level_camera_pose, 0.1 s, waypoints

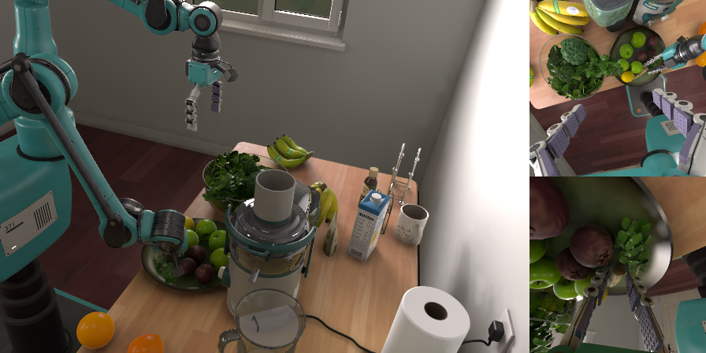R -183 837 872, -11 82 56, -98 0 -19, 32. L -113 504 1019, 0 100 0, -36 0 -93, 116. Camera 878, 5 55 84, 100 -9 0
R454709468489582556402500481032 L472626505500600500464500407116

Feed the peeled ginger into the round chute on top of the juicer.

R454710469489582556402501480031
